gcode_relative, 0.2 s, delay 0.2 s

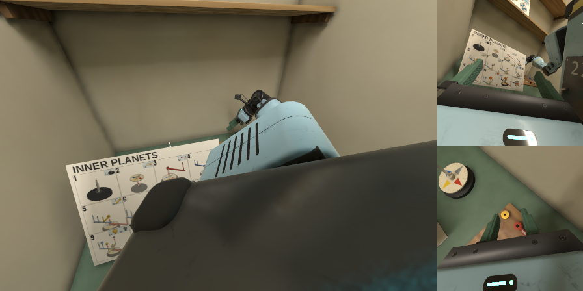R 189 -830 134, 65 -7 -75, -10 -99 0, 45. L 289 -2 181, 15 -94 29, -98 -10 18, 110. Base. Head -80 37. Camera 118 -86 553, 14 -79 -60, -98 -18 0

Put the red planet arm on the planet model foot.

T1 G91 G1 X-1.1 Y0.4 Z-21.0 A-0.2 B-0.3 C0.7 S45.4
